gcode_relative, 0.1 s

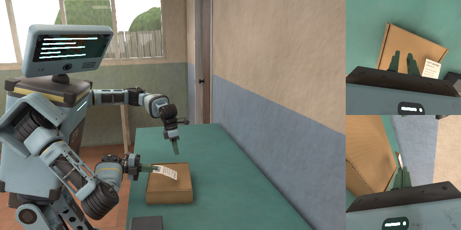R 436 -65 139, 99 -10 -14, 14 -1 99, 0. L 547 66 161, 15 -8 -99, 5 -100 8, 21. Base. Camera 433 -1147 693, 8 96 -27, 99 -9 -3

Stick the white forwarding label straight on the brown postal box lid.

T1 G91 G1 X5.2 Y11.5 Z-1.4 A0.0 B0.7 C-0.3 S2.0
T2 G91 G1 X0.7 Y-11.4 Z-3.5 A0.9 B-0.3 C-1.7 S20.7
